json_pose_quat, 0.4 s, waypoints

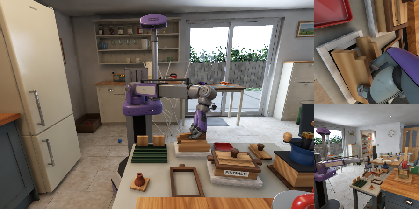R 673 301 83, -35 -49 -80, 91 3 -41, 8, tips 16 35 122, 23 59 122, 7 56 123, -7 29 64, -17 31 57. Base. Camera 1366 69 458, -96 8 -28, 9 100 -2
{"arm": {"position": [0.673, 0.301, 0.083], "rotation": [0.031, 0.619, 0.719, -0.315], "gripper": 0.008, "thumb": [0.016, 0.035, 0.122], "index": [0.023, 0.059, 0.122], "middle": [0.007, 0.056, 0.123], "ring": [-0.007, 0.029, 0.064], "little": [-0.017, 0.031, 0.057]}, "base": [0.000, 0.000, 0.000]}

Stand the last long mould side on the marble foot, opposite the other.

{"arm": {"position": [0.674, 0.300, 0.079], "rotation": [0.043, 0.626, 0.716, -0.306], "gripper": 0.000, "thumb": [0.014, 0.046, 0.118], "index": [0.022, 0.056, 0.121], "middle": [0.006, 0.048, 0.119], "ring": [-0.008, 0.029, 0.063]}}
